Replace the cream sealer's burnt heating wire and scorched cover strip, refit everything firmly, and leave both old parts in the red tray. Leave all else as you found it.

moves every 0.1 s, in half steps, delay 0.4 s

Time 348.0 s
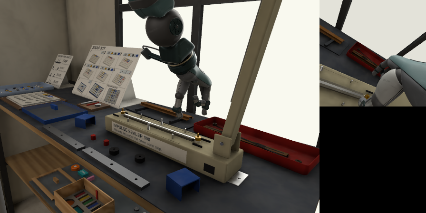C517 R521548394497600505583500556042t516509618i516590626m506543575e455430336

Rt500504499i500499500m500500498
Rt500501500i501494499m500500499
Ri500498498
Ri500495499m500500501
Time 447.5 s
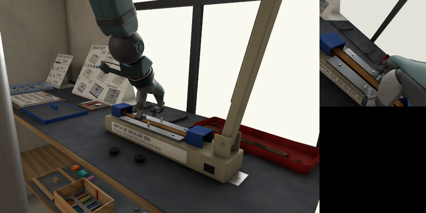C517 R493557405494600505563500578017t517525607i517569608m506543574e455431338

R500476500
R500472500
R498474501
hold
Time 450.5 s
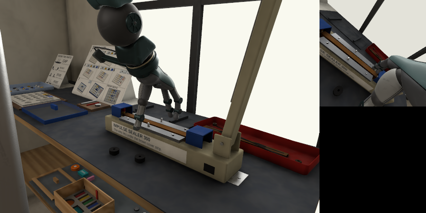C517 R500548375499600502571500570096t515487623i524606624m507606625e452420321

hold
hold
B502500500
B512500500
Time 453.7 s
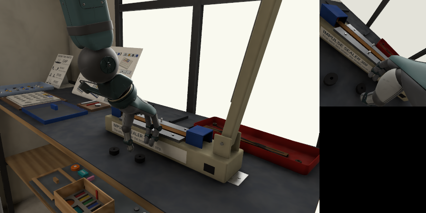C517 R489566383500600500573500568041t516518625i524574626m507575626e450430342

R500536500t500501500
R500536500i500501500
R499530498
R499522498
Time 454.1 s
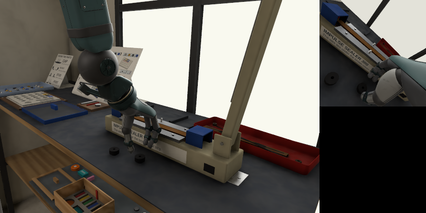C517 R489567383500600500573500568038t515520624i524572625m507573625e451431342

R500512500
hold
R500500500
hold
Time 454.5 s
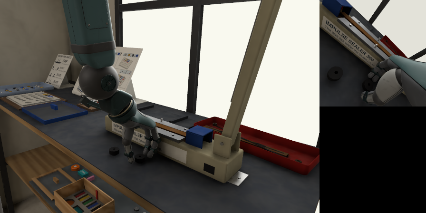C517 R489575383500600500573500568037t515521624i524572625m507573626e455436346

Rt500505500i500496501m500494500
hold
Rt500505500i500495500m500494500
Rt500504500i500493500m500494500
Rt500504500i500493500m500494500
Rt500504500i500494500m500494500
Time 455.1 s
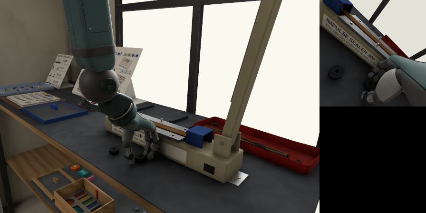C517 R489576383500600500573500568035t515522624i524572625m507572626e456438347

Rt499500500i500499500m500494500
Rt500506498i499496498m500497498
Rt501513497i499494498m500496497
Rt501516496i499493498m499496497
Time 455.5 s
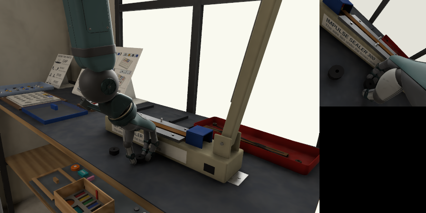C517 R489576383500600500573500568022t516527625i524565626m507564626e456438347

Rt501512497i499494499
hold
Ri499493498
Rt501511497
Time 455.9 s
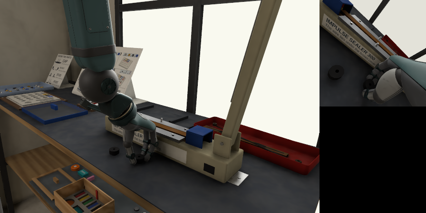C517 R489576383500600500573500568020t515527624i524563625m507561625e456438347

hold
R500496500t501512497
R500480500i499493498
R500460500t501513497m500495498
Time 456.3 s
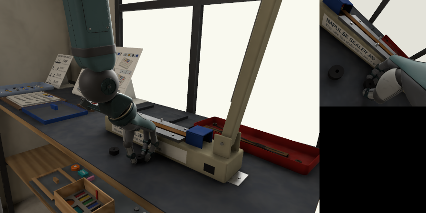C517 R489576383500600500573500568019t515528624i524563626m506562625e456438347

R500436500i499492498
R501418502t501513496
R504410509t501514496i498492497m500494498
R508418523500498500500
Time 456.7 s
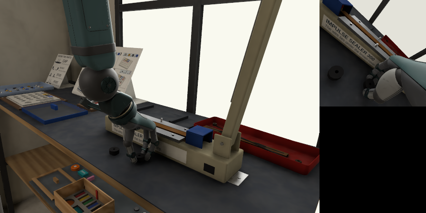C517 R489575383500600500573500568019t515528624i524563626m506562625e455436346

R521446555500494500500t502515496i498491497
R534474583498492501500
R541494597498490501500
R541498600500492500500
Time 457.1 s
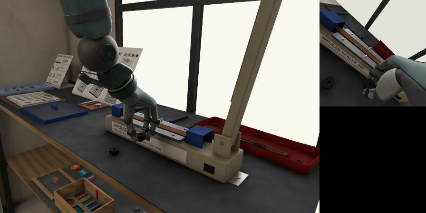C517 R489559384500600500573500568019t515528624i524563626m506562625e445425338

R537502595502492499500
R532506584502494499500
R521520555502496499500
R506530525
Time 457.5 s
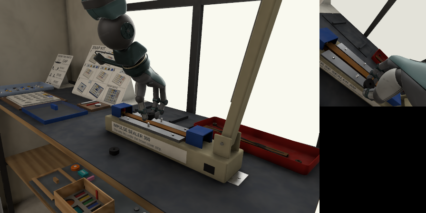C517 R496551399500600499569501572019t515529624i524563625m506561625e444426340

R499522506
hold
R500500500
hold
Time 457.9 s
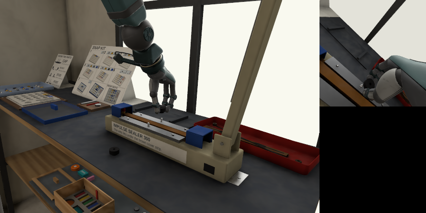C517 R503553415500600499566501575019t515529624i524563625m506561625e449433348

hold
R500504500
R501508502
R501510502
R500510500
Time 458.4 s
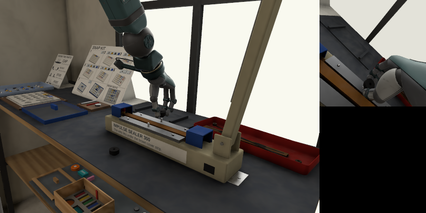C517 R503556416500600500566500575019t515529624i524563625m506561625e450435350

R500508500
R500506500
R500504500
hold
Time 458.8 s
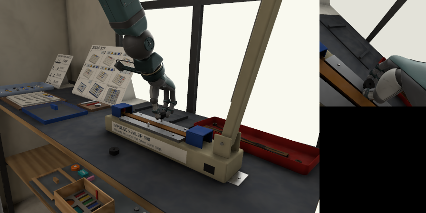C517 R503558416500600500566500575019t515529624i524563625m506561625e450436351

hold
hold
Rt501508498i499495499m500497499
Rt501500500i500499500m500499500
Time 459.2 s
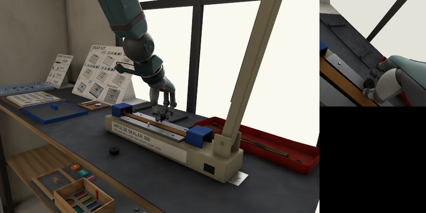C517 R503559416500600500566500575019t515528624i524563625m506561625e451437351

Rt500498500i500502500m500502500
Rt500496500i500504500m500504500
Rt500492500i500509500m500511500
Rm500511500
Rt500496500m500507500
hold
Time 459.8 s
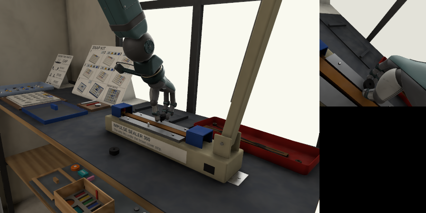C517 R503559416500600500566500575022t516527624i524564626m506562626e451437351

Rt500501500
hold
hold
hold
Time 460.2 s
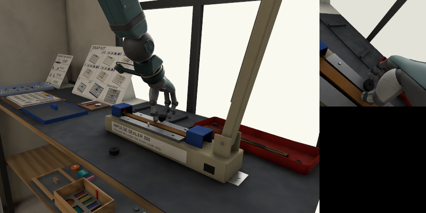C517 R503559416500600500566500575038t515520624i524573626m506573626e451437351

R500480500
R496462498
R479452482500498500500
R458452468
R436470453500496500500
R423492443500496500500
R418504439498494501500
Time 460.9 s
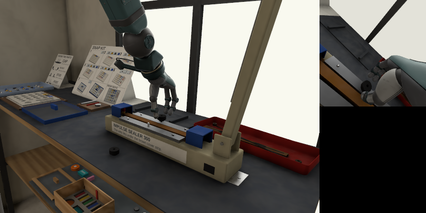C517 R503555416500600500566500575038t515521624i524573626m506573626e449435349

R416506440498494501500
R416514440498494501500
R424528444498494501500
R448556464
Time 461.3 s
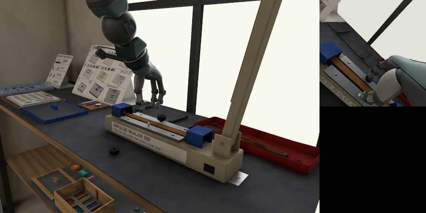C517 R493549408501600500564499577038t515521624i524573626m506573626e441425342

R476576485
R491570497
R497548499500500500500
R497524499
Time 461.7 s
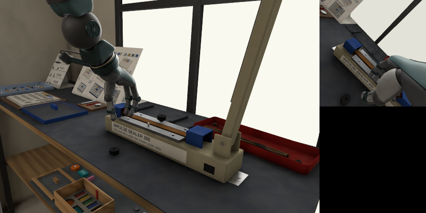C517 R475551395501600500561499579038t515521624i524573626m506573626e435421337

hold
hold
R500500500
R500502500
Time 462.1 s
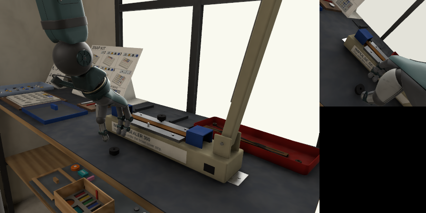C517 R470564392500600500560500580038t515521624i524573626m506573626e441428347

R500516500
R501528502
R503534501
R503534501
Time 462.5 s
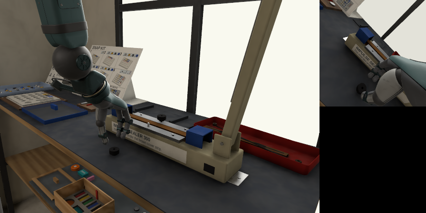C517 R470566392500600500560500580038t515521624i524573626m506573626e442429347

R500530500
R499524498
R500512500
R500504500
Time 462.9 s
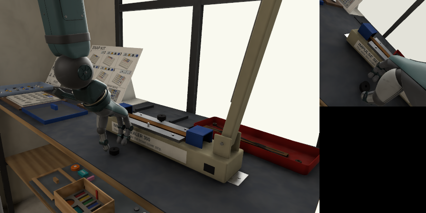C517 R470572392500600500560500580038t515521624i524573626m506573626e444433351

hold
hold
Rt500505500i500493500m500495500
hold
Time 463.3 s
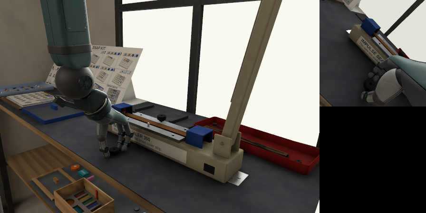C517 R470576392500600500560500580038t515521624i524573626m506573626e447437354

Ri500493500m500494500
Rt500504500i500493500m500494500
Rt500504500i500493500m500494500
Ri500493499m500494500
Rt500499500i500498499m500494500
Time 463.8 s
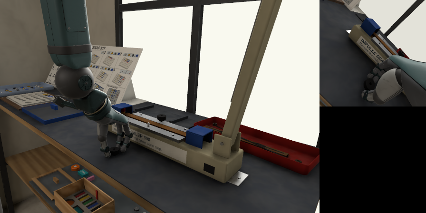C517 R470576392500600500560500580029t516525624i524567626m506569626e447437354

Rt500502500i500497499m500499500
Rt500509498i499494498m500498498
Rt501515496i499492498m500497497
Rm500496498
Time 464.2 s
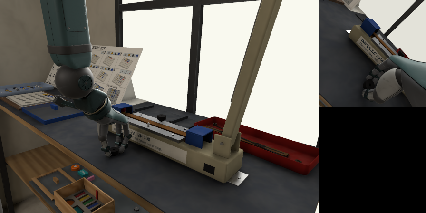C517 R470576392500600500560500580022t515526625i524562626m506563626e447437354

Rm500495498
Rt502512497
Ri498492497
hold
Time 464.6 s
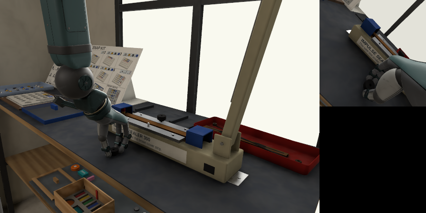C517 R470576392500600500560500580020t515527624i525562626m506562625e447437354

R500492500
R500476500
R500456500
R500436500
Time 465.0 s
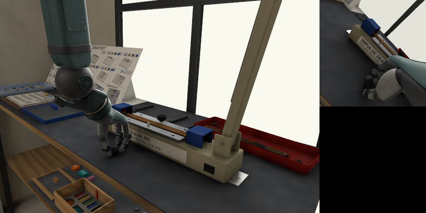C517 R470576392500600500560500580019t515528624i525562626m506562625e447437354

R500426500
R501420502
R515428509500502500500
R541444523500504500500i498491498
